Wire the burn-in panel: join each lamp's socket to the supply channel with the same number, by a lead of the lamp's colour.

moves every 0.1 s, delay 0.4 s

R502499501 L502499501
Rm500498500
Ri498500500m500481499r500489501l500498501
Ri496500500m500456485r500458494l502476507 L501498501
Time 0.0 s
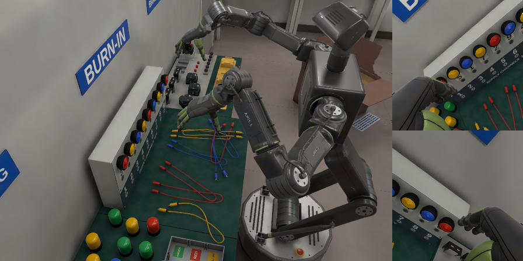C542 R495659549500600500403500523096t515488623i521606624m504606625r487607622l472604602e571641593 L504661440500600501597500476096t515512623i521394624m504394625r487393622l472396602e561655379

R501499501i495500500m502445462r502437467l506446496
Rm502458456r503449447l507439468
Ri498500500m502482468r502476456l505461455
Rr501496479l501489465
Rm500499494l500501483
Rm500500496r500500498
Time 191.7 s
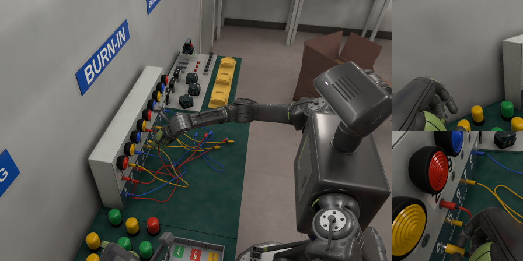C542 R455721476434572480513537592001t518535606i519556608m506545563r490543556l478542551e550692497 L451695352489582555591531472010t518470606i518435608m506456574r490460567l479461559e542671277

R492502503
R492502503
R492501502
R493499502
R494499502
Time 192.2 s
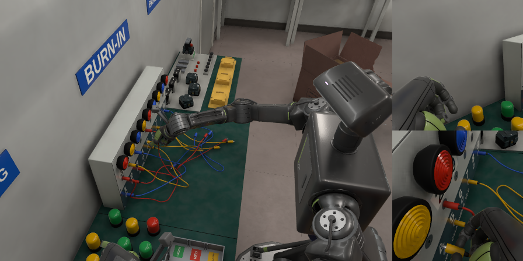C542 R453721477434572480513537592001t518535606i519556608m506545563r490543556l478542551e548692496 L451695352489582555591531472010t518470606i518435608m506456574r490460567l479461559e542671277

R495498502e495495497
R496499502e496495498
R497498502
R497497501t503510495i502492496
R497495500t503512494i502490495
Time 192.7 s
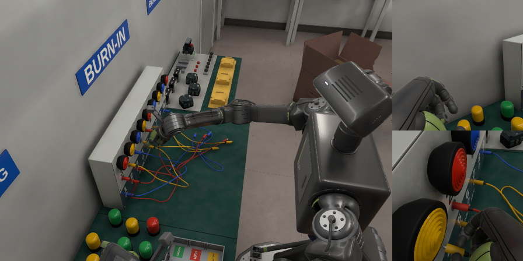C542 R449722478434572480513537592001t518535606i519557607m506545563r490543556l478542551e546691494 L451695352489582555591531472010t518470606i518435608m506456574r490460567l479461559e542671277

R498493500t503513493i502489494
R498492500t503514493i502487493
Rt504516491i503486491
Ri503485491
hold
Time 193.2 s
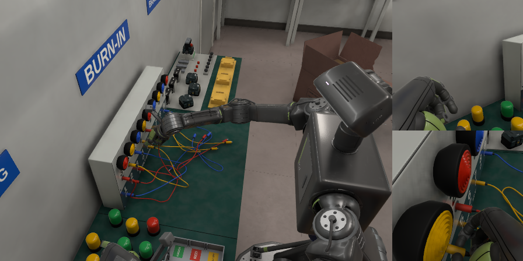C542 R448721478434572481514537592000t517536605i518557608m506545563r490543556l478542551e545689493 L451695352489582555591531472010t518470606i518435608m506456574r490460567l479461559e542671277

R498495500
Rt505519488i504482488l500499500
R497493498t505524484i505477483
R497492497t506525482i506477482
R495492497i506476481
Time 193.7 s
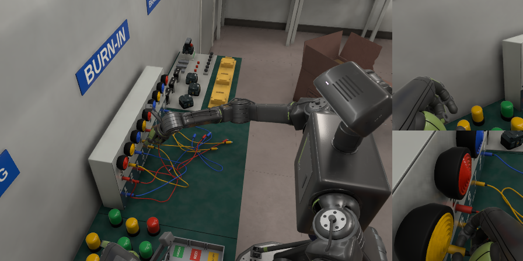C542 R448721478434573481514537592000t517536606i519557608m506545563r490543556l478542551e545689493 L451695352489582555591531472010t518470606i518435608m506456574r490460567l479461559e542671277

R492493497
R490493497
R490493496t504524483i506474480
R489493496
R490492495
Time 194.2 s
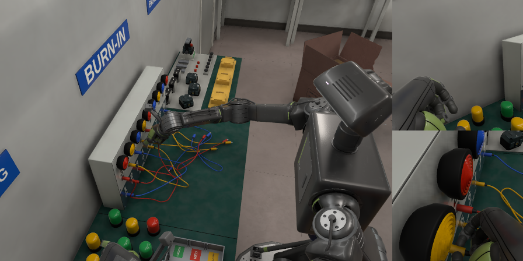C542 R447720478434573481514537592000t518537605i518558608m506545563r490543556l478542551e544689492 L451695352489583555591531472010t518470606i518435608m506456574r490460567l479461559e542671277

R490493495
hold
R491493496
hold
R492494496i507473480
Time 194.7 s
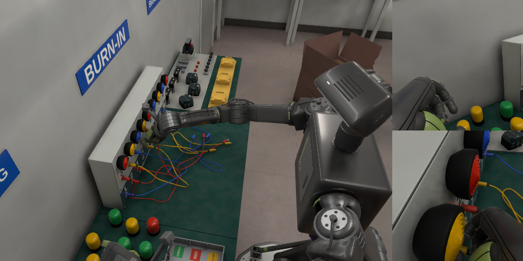C542 R446720477434573481515537592000t517539605i518560609m506545563r490543556l478542551e543688490 L451695352489583555591531472010t518470606i518435608m506456574r490460567l479461559e542671277

R496496498500499501500t504515490i505478485m500499503r500499502l501500501
R500499500500500500500t502502498i502492494m500498507r500499504l501498506
R501499500t501492503i500503498m500499507r500497507l500499506
R501498499t501490504i499505499m500499508r500498508l501498507
R506495498t501489504i499505500m500500506r500499507
R513494498t500495500i499503500m500499505r500501505
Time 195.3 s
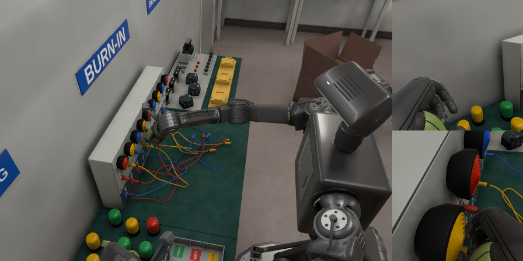C542 R445720477434573482516537592000t517539604i518560609m506544566r490542558l478541552e543688490 L451695352489583555591531473010t518470606i518435608m506456574r490460567l479461559e542671277

R521492497t500499499m500500502r500501504l500500501
R528490496500499500500t500501499r500500501e512502516
R531491495500495499500i500499500r500500499e515501519
R531494495501491498500e517501520
R529497496501488498500
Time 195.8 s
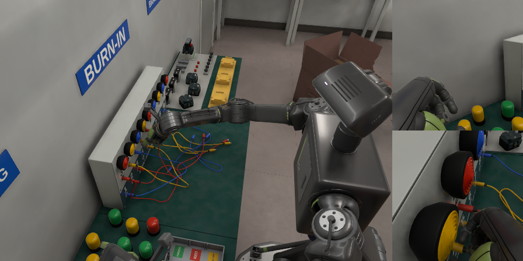C542 R450718476434573481515537592011t518528607i517566608m507543574r490541567l479539559e545689493 L451695351489582555591531473010t518470606i518435608m506456574r490460567l479461559e542671277

R527499498501485497500i500499500
R526499503501483497500
R524500506502483497500
R516500505501489498500
hold
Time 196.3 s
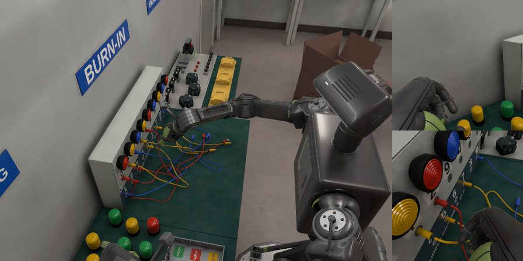C542 R467715473442576470497535594010t518529607i517565608m507543575r490541567l479539560e555690504 L451695352489582555591531472010t518470606i518435608m506456574r490460567l479461559e542671277

hold
hold
hold
hold
R501498502
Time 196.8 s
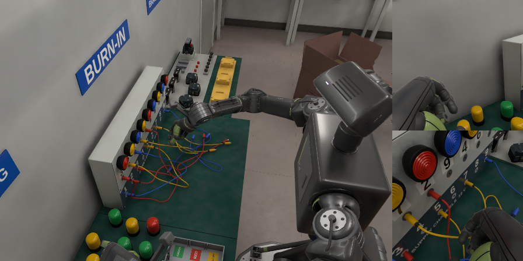C542 R472715474448577464486534593010t518529607i518565608m507543575r490541567l479539560e562689510 L451695352489582555591531472010t518470606i518435608m506456574r490460567l479461559e542671277

hold
R501498501
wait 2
R510502507501492500500t499494500i499506500
R518505514502484499500t498485505i498517506
R521506521503481498500t498481513i497524517
R519505522503481498500t498479516i498521516
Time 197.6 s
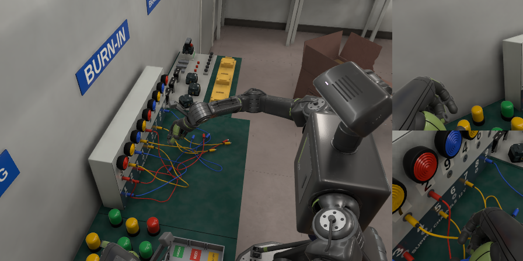C542 R472715475448577464486534593010t518529607i518565608m507543575r490541567l479539560e562689510 L451695352489582555591531472010t518470606i518435608m506456574r490460567l479461559e542671277

R516504523502482498500t501487512i500511509
R514504523502482498500t501493505
R513504524503482499500t500498501
R513504523504482499500t500499500
R513504524504482499500t499499500e520487510
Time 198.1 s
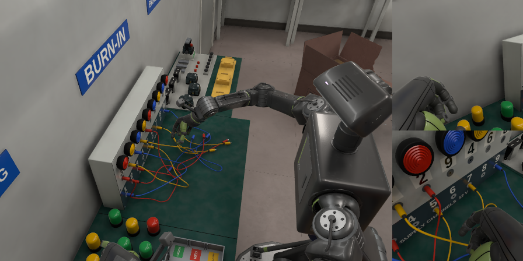C542 R481718483462580454460530587046t515506622i514591624m507543575r490541567l479539560e577686521 L451695352489582555591531472010t518470606i518435608m506456574r490460567l479461559e542671277

R513504524503482499500t499499500
R513504524503482500500
R513504523503481500500
R513504523504481500500
R512504523504482500500
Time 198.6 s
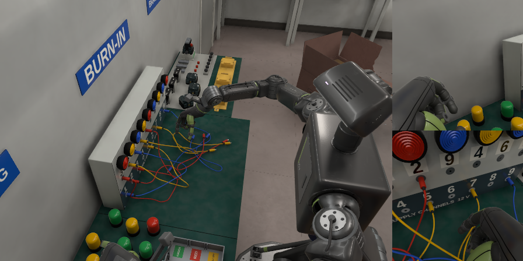C542 R488721495480584449435527571050t516502624i515592625m507543575r490541567l479539560e589679526 L451695352489583555591531472010t518470606i518435608m506456574r490460567l479461559e542672277

R512504523503482500500
R513504523503481501500
R513504523504481501500
R513504522504482501500
R513504522503481501500
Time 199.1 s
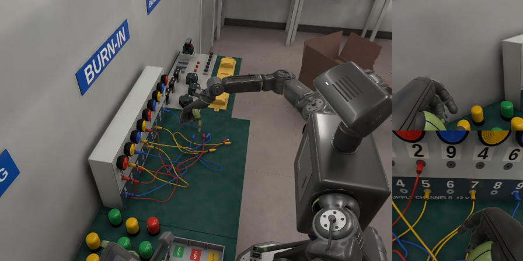C542 R495724508497587450415524546051t515502624i515592625m507543575r490541567l479539560e595677528 L451695352489583555591531472010t518470606i518435608m506456574r490460567l479461559e542672277

R513504522503481502500
R512505522503482502500
R512506521503482502500
R512506521503481502500
R512508520503482501500
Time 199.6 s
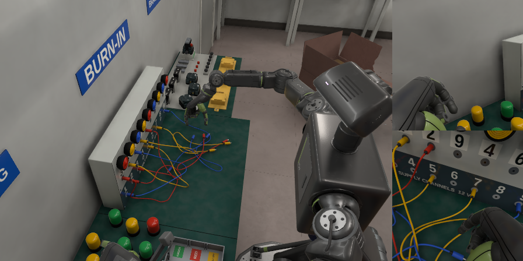C542 R502726520512589457403520515051t515502624i515592625m507543575r490541567l479539560e595677528 L451695352489583555591531472010t518470606i518435608m506456574r490460567l479461559e542672277

R511510518503484501500
R510513517502486502500
R508517513501490502500
R506521510501493501500
R504520505
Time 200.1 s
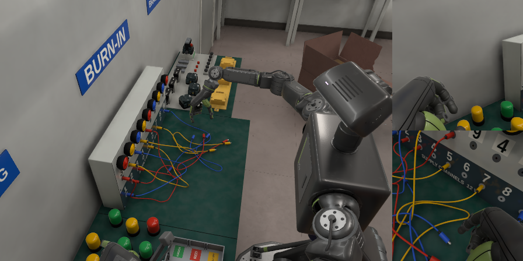C542 R509731532521592467403517484051t515502624i515592625m507543575r490541567l479539560e591680527 L451695352489583555591531472010t518470606i518435608m506456574r490460567l479461559e542672277

R502515501501499500500
R501507500
hold
hold
R501499499
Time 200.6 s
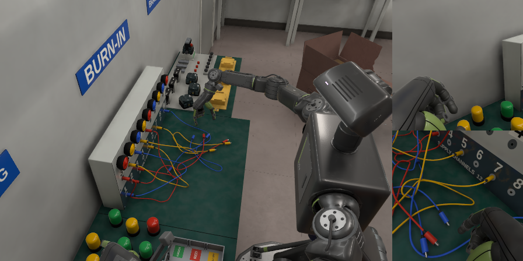C542 R512741538523593471405515471051t515502624i515592625m507543575r490541567l479539560e587684525 L451695352489583555591531472010t518470606i518435608m506456574r490460567l479461559e542672277

hold
R501501499
R501504499
R501509498
R501514498
R501514499
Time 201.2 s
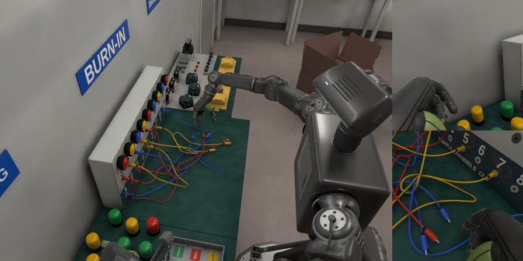C542 R512742538523593472405515471051t515502624i515592625m507543575r490541567l479539560e587684524 L451695352489583555591531472010t518470606i518435608m506456574r490460567l479461559e542672277

R501510500
R504505500e500498501
R509501499
R517500498
R524500498
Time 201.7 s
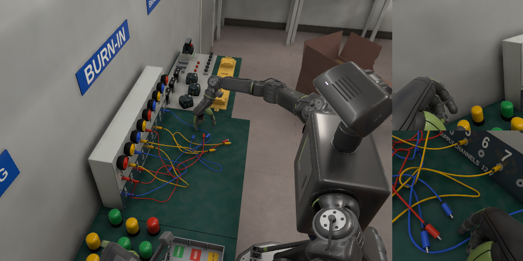C542 R512749537523593472405515471051t515502624i515592625m507543575r490541567l479539560e585687523 L451695352489583555591531472010t518470606i518435608m506456574r490460567l479461559e542672277

R529500498500499499500i500498500
R530500498
R529500498i500497500
R529500498
R526500498i500495501
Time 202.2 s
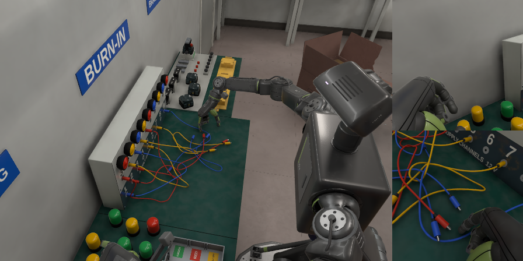C542 R522749537523593472406515471051t515502624i515593625m507543575r490541567l479539560e596683526 L451695352489583555591531472010t518470606i518435608m506456574r490460567l479461559e542671277

R522500497i501490502
R517499498i502485503
R510496499i502484503
R502489499i501497500
R500484499i500503500
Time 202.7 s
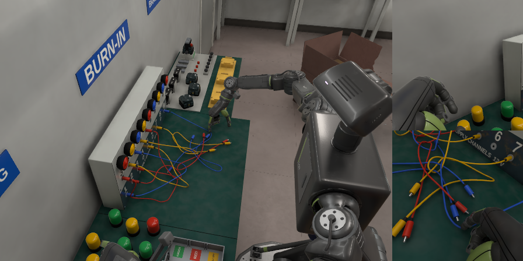C542 R534749536523593472406515471052t515502624i514595625m507543575r490541567l479539560e608677529 L451695352489583555591531472010t518470606i518435608m506456574r490460567l479461559e542671277

R500484500i500505499
R500487500
R501491499
hold
hold
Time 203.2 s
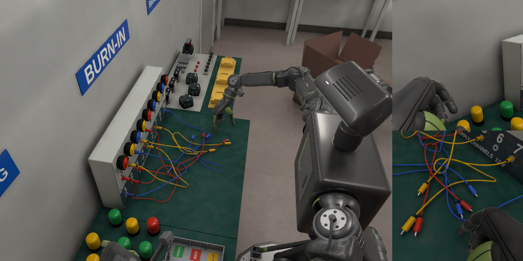C542 R535744536524593472406515471050t515502624i515590626m507543575r490541567l479539560e610673529 L451695352489583555591531472010t518470606i518435608m506456574r490460567l479461559e542671277

hold
hold
hold
R500499499
hold
hold
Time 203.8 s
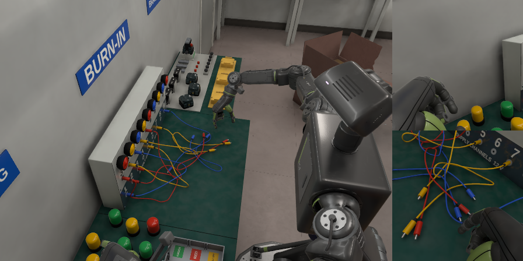C542 R535742536524593472406515470051t515502624i515592625m507543575r490541567l479539560e611672529 L451695352489583555591531472010t518470606i518435608m506456574r490460567l479461559e542671277

hold
R497496502t501505497i500491491
R492494504500501500500t502512489i501487483
R489494505500503500500t501513483i501489484
R489494505500506501500t500509485i501491491
R490494505500509501500t500509492i501490498
R491495504499512501500t500509497i500494499
R491496503499514501500t500505499i501495499
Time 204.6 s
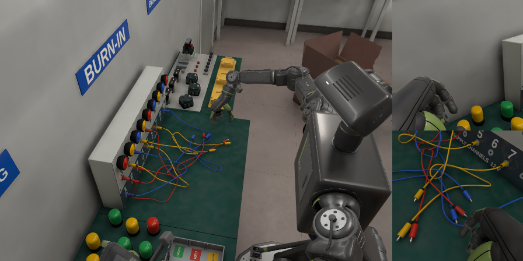C542 R531740537523593471405516473030t517515612i516578609m507543575r490541567l479539560e608674529 L451695352489583555591531472010t518470606i518435608m506456574r490460567l479461559e542671277

R491497503499516501500i500497500
R490497503499518502500
R489497503499518502500t500501500
R489497502500518502500t501504500i500499500
R489497502500518502500t500502500i500497499m500500499r500500499
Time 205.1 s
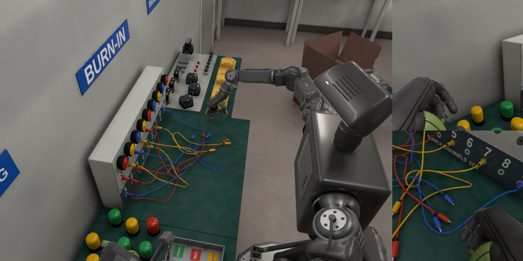C542 R526739539515593465401514494018t517523606i517569607m507543575r490541567l479539560e609674529 L451695352489583555591531472010t518470606i518435608m506456574r490460567l479461559e542671277

R489497502500518502500t500507498i501492497m500500497r500500497l500500498
R489498501499518502500t500501499i500498499m500501500r500500499l501500500
R489498501500518502500t500500501i499503501r500500501
R489498501500518501500i499505502l500500501
R488498501500519502500
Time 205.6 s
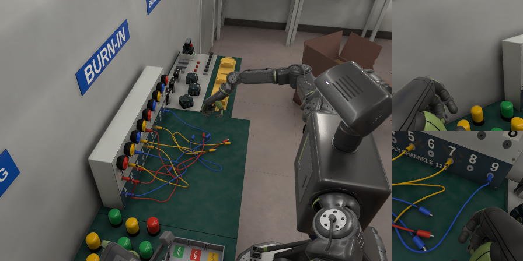C542 R519738541500592462404511527012t517526606i518564607m507543573r490541565l479539559e611671530 L451695352489583555591531472010t518470606i518435608m506456574r490460567l479461559e542671277

R489499500500519502500
R489498500500518502500
R488498500500518502500
R488499500500518502500
R489500501500518502500
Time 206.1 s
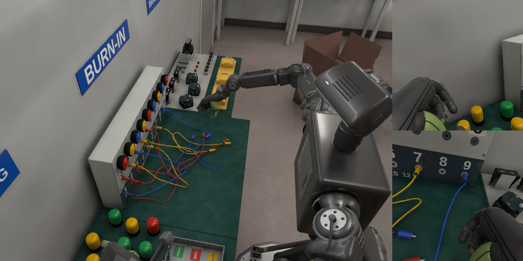C542 R511738542483592465421509560014t517527607i517567608m507544574r490541566l478539560e611670530 L451695352489583555591531472010t518470606i518435608m506456574r490460567l479461559e542671277

R488499500501519502500
R488499501501519502500e488508499
R488499500501518502500e487511498
R488500501501518502500e487516496
R489501500501518502500e484517495
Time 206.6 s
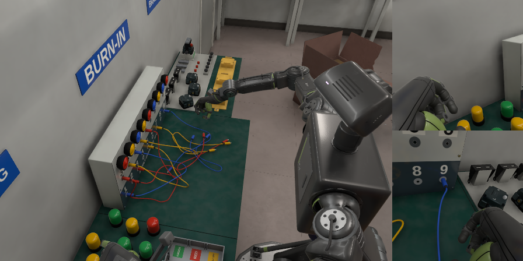C542 R504738542470591473445506583014t517527607i517567608m507544574r490541566l478539560e608674529 L451695352489583555591531472010t518470606i518435608m506456574r490460567l479461559e542671277

R489501501501519501500e481515495
R489502501501518501500e479518493
R488502500501518502500e478518492
R489503500502518502500
R490503500502517501500
